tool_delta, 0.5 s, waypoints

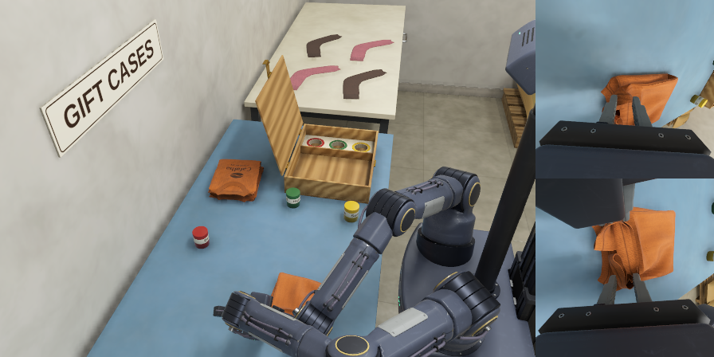R 58 1062 728, 0 84 54, 29 -51 81, 29. L -45 1062 754, 26 84 47, 22 -53 82, 27. Base. Camera 1113, -3 61 79, 100 5 0

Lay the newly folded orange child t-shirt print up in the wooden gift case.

R502510471522499502503 L497511471523500498504
